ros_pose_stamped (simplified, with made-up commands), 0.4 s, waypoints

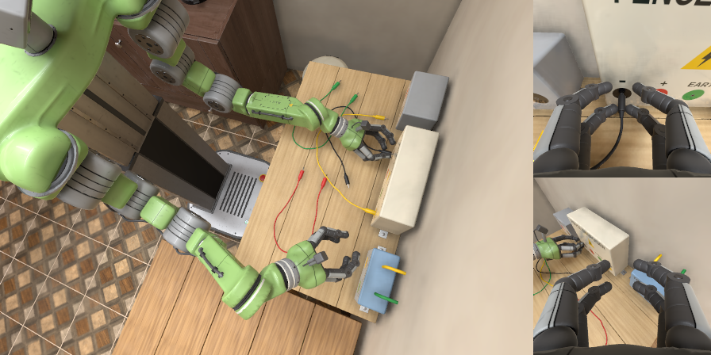R 642 -146 1112, 58 58 -58, 71 -71 0, 31, tips 18 -24 147, 18 24 146, -18 24 146, -18 -24 146. L 676 187 918, 89 -1 -46, -1 -100 0, 27, tips 18 22 147, 18 -22 146, -18 -13 146, -18 13 145. Base. Camera 629 -198 1847, -28 20 -94, 92 34 -20
right_pose: {position: {x: 0.6421, y: -0.1462, z: 1.1115}, orientation: {x: -0.820, y: -0.340, z: -0.425, w: 0.177}}
right_gripper: {position: 0.0315}
right_thumb: {thumb_x: 0.0184, thumb_y: -0.0236, thumb_z: 0.1466}
right_index: {index_x: 0.0184, index_y: 0.0239, index_z: 0.1463}
right_middle: {middle_x: -0.0184, middle_y: 0.0239, middle_z: 0.1463}
right_ring: {ring_x: -0.0184, ring_y: -0.0239, ring_z: 0.1463}
left_pose: {position: {x: 0.6760, y: 0.1870, z: 0.9180}, orientation: {x: 0.854, y: -0.005, z: 0.520, w: 0.002}}
left_gripper: {position: 0.0272}
left_thumb: {thumb_x: 0.0183, thumb_y: 0.0215, thumb_z: 0.1466}
left_index: {index_x: 0.0184, index_y: -0.0217, index_z: 0.1465}
left_middle: {middle_x: -0.0184, middle_y: -0.0135, middle_z: 0.1457}
left_ring: {ring_x: -0.0184, ring_y: 0.0130, ring_z: 0.1455}
base: {forward: 0.0000, left: 0.0000, turn_left: 0.000}

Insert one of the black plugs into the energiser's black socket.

right_pose: {position: {x: 0.6419, y: -0.1462, z: 1.1116}, orientation: {x: -0.820, y: -0.340, z: -0.425, w: 0.177}}
right_gripper: {position: 0.0321}
right_thumb: {thumb_x: 0.0184, thumb_y: -0.0242, thumb_z: 0.1468}
right_index: {index_x: 0.0184, index_y: 0.0242, index_z: 0.1463}
right_middle: {middle_x: -0.0184, middle_y: 0.0242, middle_z: 0.1463}
right_ring: {ring_x: -0.0184, ring_y: -0.0243, ring_z: 0.1463}
left_pose: {position: {x: 0.6680, y: 0.1873, z: 0.9154}, orientation: {x: 0.861, y: -0.004, z: 0.508, w: 0.003}}
left_gripper: {position: 0.0328}
left_thumb: {thumb_x: 0.0182, thumb_y: 0.0238, thumb_z: 0.1466}
left_index: {index_x: 0.0184, index_y: -0.0240, index_z: 0.1465}
left_middle: {middle_x: -0.0184, middle_y: -0.0186, middle_z: 0.1456}
left_ring: {ring_x: -0.0184, ring_y: 0.0189, ring_z: 0.1455}
base: {forward: -0.0002, left: 0.0000, turn_left: 0.000}
